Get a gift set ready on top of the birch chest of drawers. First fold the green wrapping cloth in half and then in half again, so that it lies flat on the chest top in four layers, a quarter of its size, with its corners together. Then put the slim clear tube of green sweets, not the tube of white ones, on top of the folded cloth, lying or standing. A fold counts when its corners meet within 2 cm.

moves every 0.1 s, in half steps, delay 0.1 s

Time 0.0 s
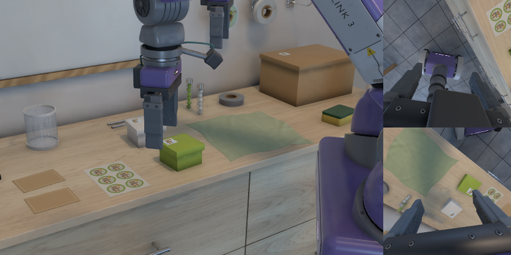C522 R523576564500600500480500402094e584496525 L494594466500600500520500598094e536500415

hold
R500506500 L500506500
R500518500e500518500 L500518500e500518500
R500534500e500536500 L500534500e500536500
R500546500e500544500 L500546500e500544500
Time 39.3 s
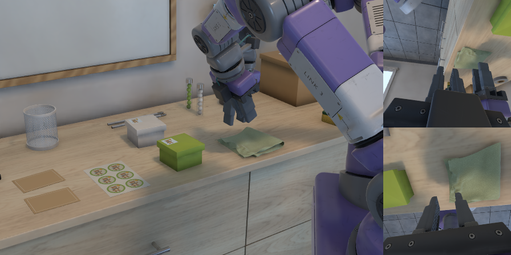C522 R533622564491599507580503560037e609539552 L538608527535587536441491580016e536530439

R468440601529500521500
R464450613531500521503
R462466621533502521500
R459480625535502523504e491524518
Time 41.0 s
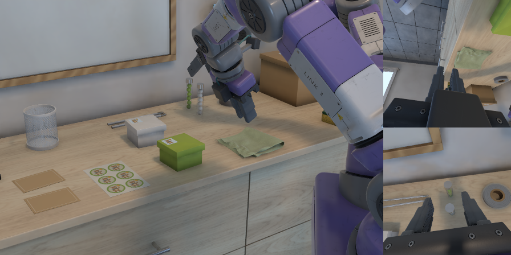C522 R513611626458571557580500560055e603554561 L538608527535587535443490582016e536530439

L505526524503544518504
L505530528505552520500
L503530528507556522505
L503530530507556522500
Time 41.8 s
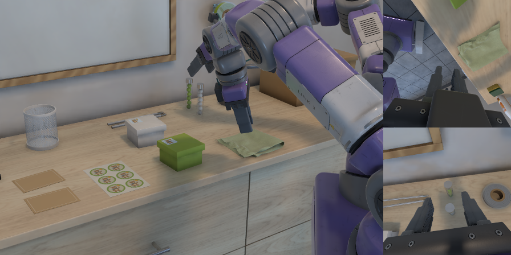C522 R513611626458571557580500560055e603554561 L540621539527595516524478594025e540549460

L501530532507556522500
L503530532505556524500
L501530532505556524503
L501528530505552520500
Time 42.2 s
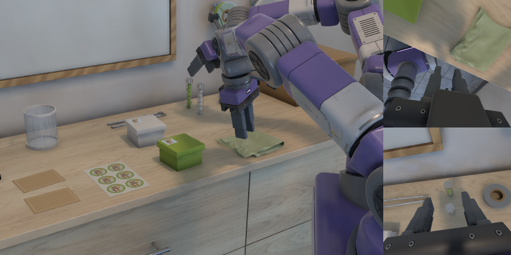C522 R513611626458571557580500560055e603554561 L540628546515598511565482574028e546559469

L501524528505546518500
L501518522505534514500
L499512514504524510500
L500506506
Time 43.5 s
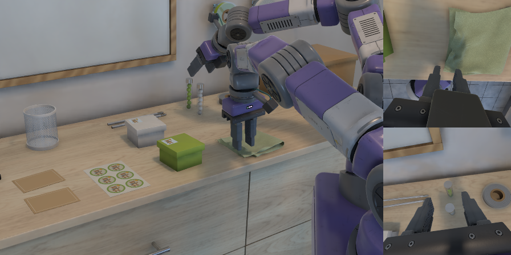C522 R513611626458571557580500560055e603554561 L540640552506599511588490547028e550568474

L500526500
L500520500
L498514500
L500510500
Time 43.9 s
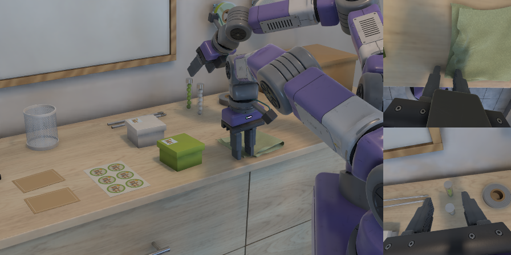C522 R513611626458571557580500560055e603554561 L540645552506599511588490547027e550571474

L500508500
L500508500500500502493
L504510502
L506508502500500500486
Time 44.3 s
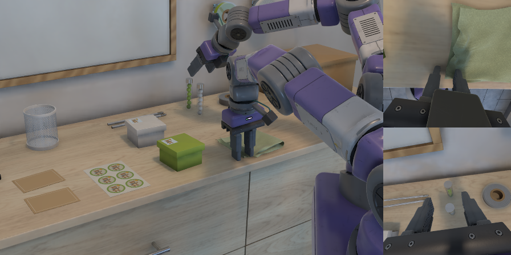C522 R513611626458571557580500560055e603554561 L539645552504599511588491547025e550571474

L514508507
R500502502 L516508507500500498494
L516508509
L514506507500500498495
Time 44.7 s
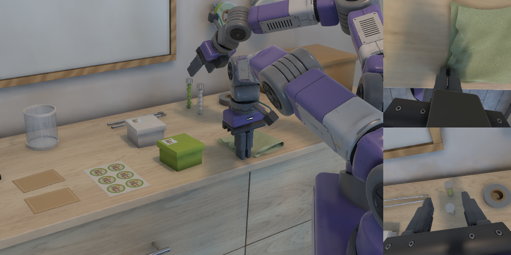C522 R512611626458571557580499560055e603554561 L540645553504599510588492548007e552572475

L516506507
L512506504
hold
L506506502
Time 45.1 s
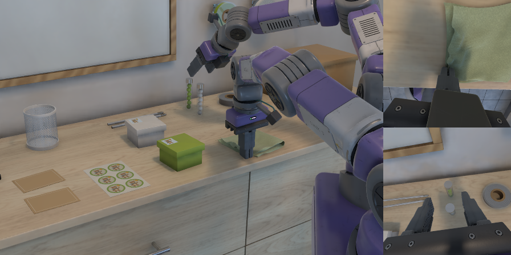C522 R512611626458571557580499560055e603554561 L542645554504599511588491548002e553572475

hold
L504504502
L504494502502500496500
L506482500504502490500
L506472500509502484500
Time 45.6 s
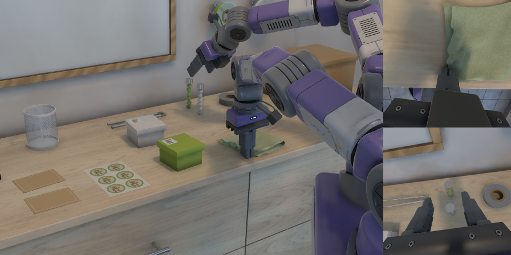C522 R512611626458571557580500560055e603554561 L543644554506599512587489547002e551571474

L508472500511502478500
L514480503513502476500
L518490505513502476500
L520498507511502478500
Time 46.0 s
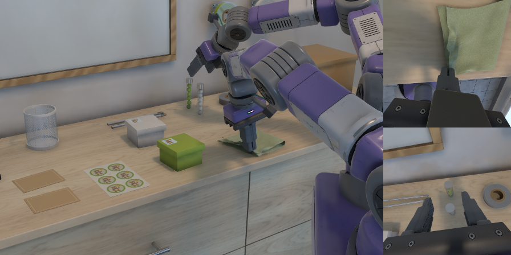C522 R512611626458571557580500560055e603554561 L545639554522596520585472544002e544567470

L516506507509500482500
L512510506506500488500
L508510504504500492500
L504508502
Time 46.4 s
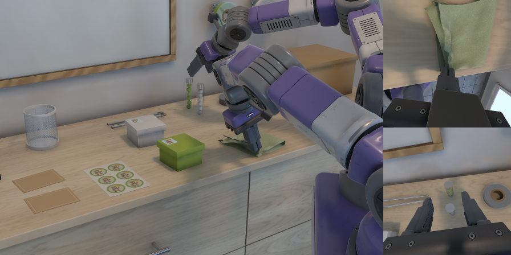C522 R512611626458571557580500560055e603554561 L548641556533591525581460542002e541569469

hold
L500500500
hold
hold
L496498498502502498500
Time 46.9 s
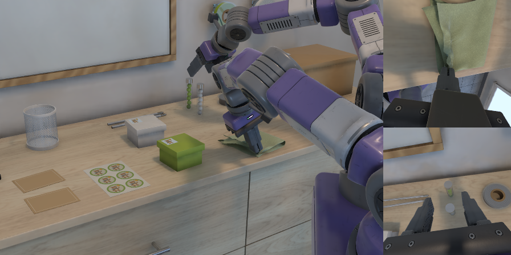C522 R512611626458571557580500560055e603554561 L549641556533591525581459542002e541570469

L494498494
L492500492502502496500
L494502494502500496500
L496504498
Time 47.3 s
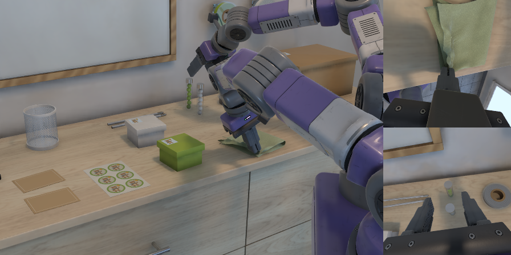C522 R512611626458571557580500560055e603554561 L547641554536590527580456540002e539569467

L498502500
hold
hold
L500500500500500500514
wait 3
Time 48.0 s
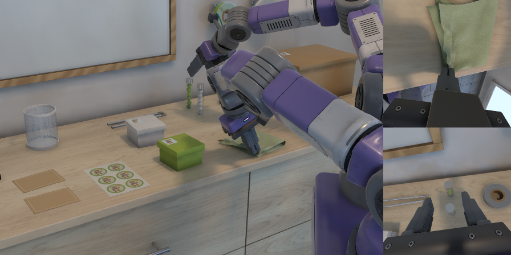C522 R512611626458571557580500560055e603554561 L547642554536590527580456540002e538569467

hold
hold
L498500500
L492500496498500502500
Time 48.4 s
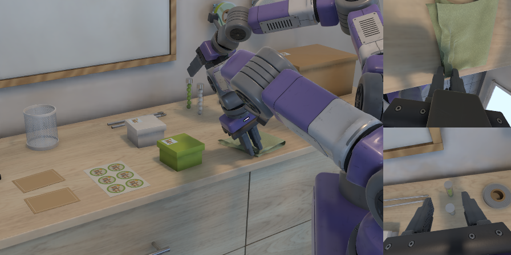C522 R512611626458571557580500560055e603554561 L547642554536590527580456540016e538569467

L486500490498500506500e490496494
L483502485496500508500
L479504483496500508500
L477502483496500508500
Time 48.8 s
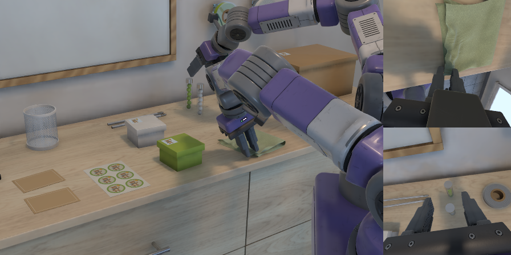C522 R512611626458571557580500560055e603554561 L543642551531592524582461541016e537568466

L477496483496498508500
L481482483
L487468482
L493452480500500498500
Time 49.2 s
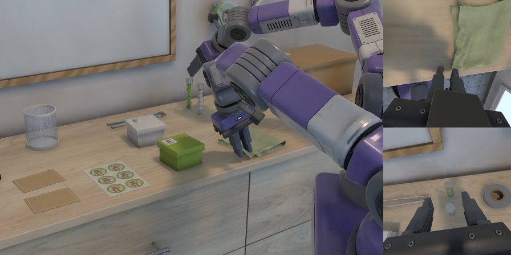C522 R512611626458571557580500560055e603554561 L539638548528593523583465543016e535563463

L499446482
L500464490502500498500
L500488496
hold
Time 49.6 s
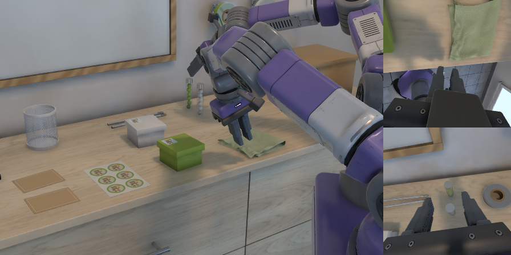C522 R512611626458571557580500560055e603554561 L539631545529593524583463542016e533557460

hold
L510502512496500504518
L517504523492500506538
L523506529492500508500
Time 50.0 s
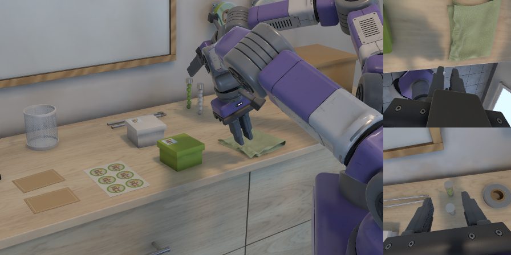C522 R512611626458571557580500560055e603554561 L541631547527594521584466543016e537559463

L521506529492500508540
L519504525492500508540
L515504523492500508527
L509502514
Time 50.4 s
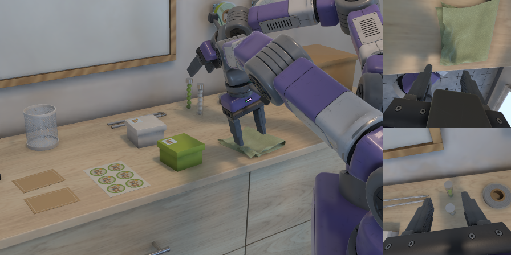C522 R512611626458571557580500560055e603554561 L545632553522597515585474545070e547567471

hold
hold
hold
hold
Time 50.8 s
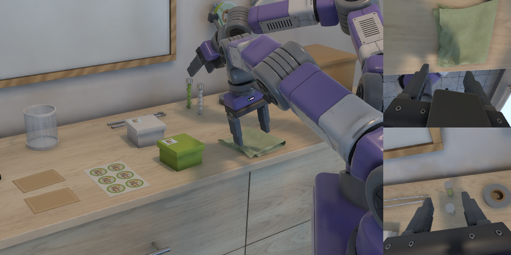C522 R512611626458571557580500560055e603554561 L545632554521597514585475545070e548568472

L506518504500498502500
L510536508500498504500
L510542508
L508538508
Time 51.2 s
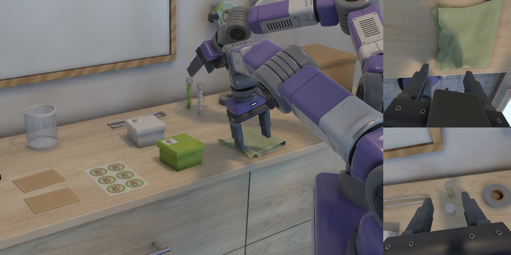C522 R512611626458571557580500560055e603554561 L547638555519597514585476546070e549571474

L506528506
L508520506
L510508508
L514504509
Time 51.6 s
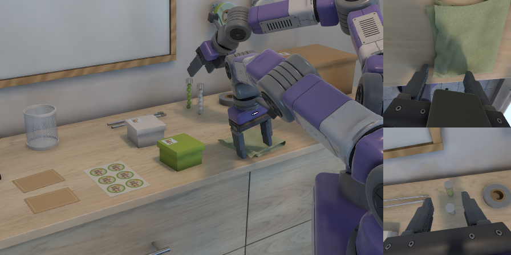C522 R512611626458571557580500560055e603554561 L548643556519597514586476546070e552575475

L514500509
L514500509
L512500508
L512500508
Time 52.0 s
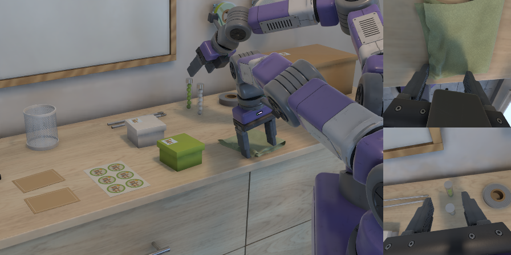C522 R512611626458571557580500560055e603554561 L551643558519597514585476546070e555578477

hold
hold
hold
L492498496
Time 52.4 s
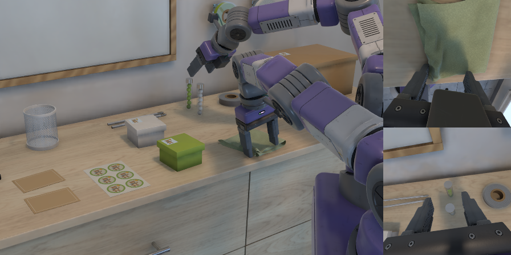C522 R512611626458571557580500560055e603554561 L552643559519597514586476546070e556579478

L488494492
L482486487
L481480483
L481468483
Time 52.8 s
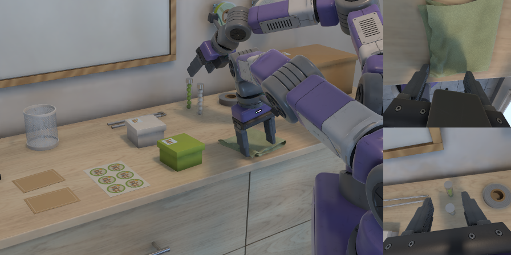C522 R512611626458571557580500560055e603554561 L548640556519597515585476546070e551573475

L483460483
L485456485
L488460488
L494476494
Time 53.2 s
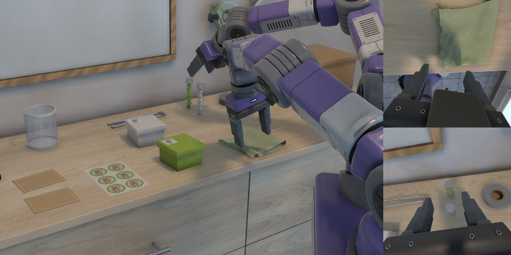C522 R512611626458571557580500560055e603554561 L545632554519597515585476546070e548567472

L498492498
hold
hold
L504514502500488500500
L508526504500476500500
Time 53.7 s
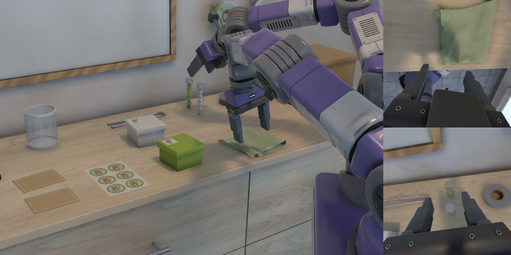C522 R512611626458571557580500560055e603554561 L545630553519597515585476547070e548564471

L510534504500470500500
L510536506502468500500
L510536506500468498500
L510532506498472498500
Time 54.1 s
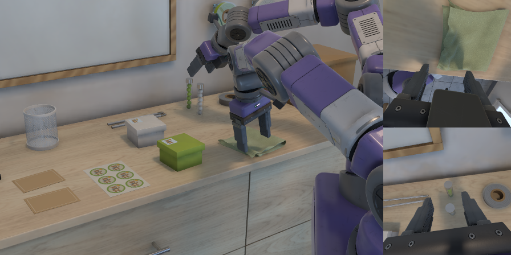C522 R512611626458571557580500560055e603554561 L547638554515597519572476565070e548563471

L512524506498484498500
L512514506
L514508509
L516504509
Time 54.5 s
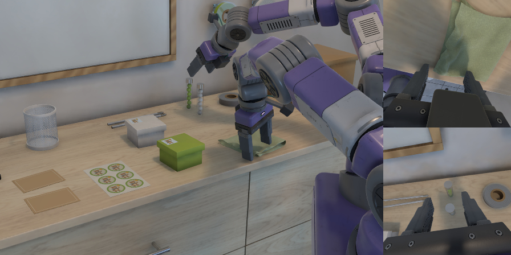C522 R512611626458571557580500560055e603554561 L550643556515597519565476572070e550566473

L516500509500500500500
L516500509
L514500507
L510500504
